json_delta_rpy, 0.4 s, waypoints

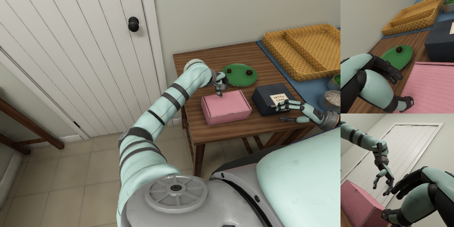R 284 -213 99, 57 60 -56, 48 31 82, 29, tips 12 19 104, 18 60 105, 3 61 105. L 457 -79 105, -17 -28 -95, -65 75 -10, 34, tips 13 -17 104, 18 -62 105, 3 -65 105. Base. Camera 50 226 614, 59 -11 -80, -30 -95 -9

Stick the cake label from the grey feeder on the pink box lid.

{"right": {"position": {"x": -9.6, "y": -31.0, "z": -10.6}, "rotation": {"roll": 10.6, "pitch": -4.3, "yaw": -7.9}, "thumb": {"thumb_x": 0.1, "thumb_y": -0.2, "thumb_z": 0.0}}, "left": {"position": {"x": 4.5, "y": 2.5, "z": 7.8}, "rotation": {"roll": -5.3, "pitch": -5.9, "yaw": -15.8}, "grip": 0.24, "thumb": {"thumb_x": 0.1, "thumb_y": -1.1, "thumb_z": -0.3}, "index": {"index_x": 0.0, "index_y": 1.6, "index_z": -0.3}, "middle": {"middle_x": 0.0, "middle_y": 4.5, "middle_z": -0.3}}, "base": {"forward": 0.0, "left": 0.2, "turn_left": 0.0}}
